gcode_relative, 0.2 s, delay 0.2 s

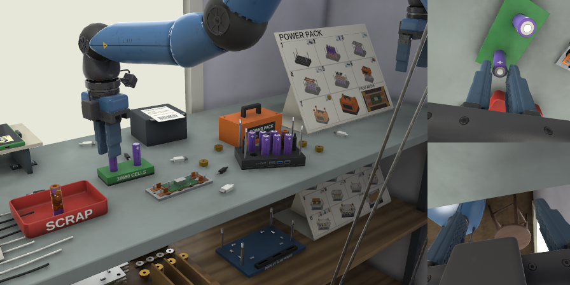R 351 -443 189, 0 0 -100, 0 -100 0, 94. L 550 363 71, 0 -1 -100, -97 -26 0, 22. Base. Camera -272 706 417, 75 -56 -36, -60 -80 0

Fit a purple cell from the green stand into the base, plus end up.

T2 G91 G1 X0.1 Y0.0 Z5.9 A0.0 B0.0 C0.0 S12.0
